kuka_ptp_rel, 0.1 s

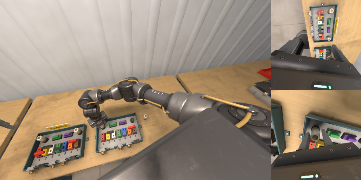R joints 67 -10 -96 61 -77 -19 147, 474 52 63, 0 0 -100, 22 -98 0, 39. L joints 132 52 -128 124 -74 19 -147, 430 370 373, 0 0 -100, 84 -54 0, 110. Torso joints 914. Base. Head -28 49. Camera 119 -37 758, 58 -31 -75, -48 -88 0

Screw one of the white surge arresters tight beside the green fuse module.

R: PTP_REL {A1 1.91, A2 -0.30, A3 -3.91, A4 1.34, A5 2.24, A6 3.25, A7 -7.26}
L: PTP_REL {A1 0.08, A2 0.02, A3 0.03, A4 0.08, A5 -0.04, A6 0.05, A7 0.06}
